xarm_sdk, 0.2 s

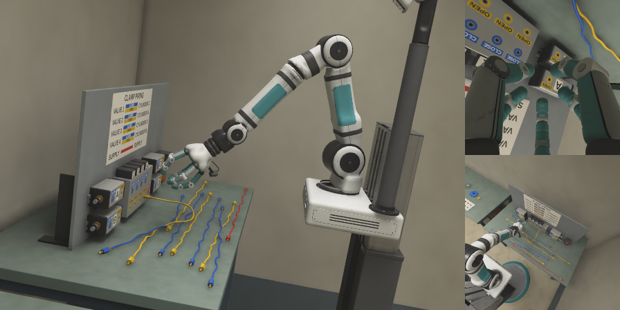R 605 146 181, 71 21 -68, 4 94 33, 45, tips 0 -30 147, 29 -10 147, 18 25 147, -18 24 147, -29 -9 146. Base. Camera 285 1620 565, 9 -98 -19, -98 -12 15
arm.set_servo_cartesian([604.7, 146.3, 181.2, 153.8, 41.2, 159.4])
arm.set_gripper_position(240)
arm.move_thumb(0.0, -30.2, 146.6)
arm.move_index(28.6, -9.5, 146.8)
arm.move_middle(17.7, 25.1, 146.7)
arm.move_ring(-18.0, 24.1, 146.9)
arm.move_little(-28.6, -9.3, 146.3)
base.move(0.0, 0.0, 0.0)

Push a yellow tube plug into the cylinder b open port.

arm.set_servo_cartesian([603.7, 172.7, 181.4, 146.2, 28.4, 143.2])
arm.move_thumb(0.0, -30.1, 146.6)
arm.move_index(28.8, -9.4, 146.5)
arm.move_middle(18.2, 25.3, 146.9)
arm.move_ring(-18.1, 24.4, 147.0)
arm.move_little(-28.9, -9.3, 146.7)
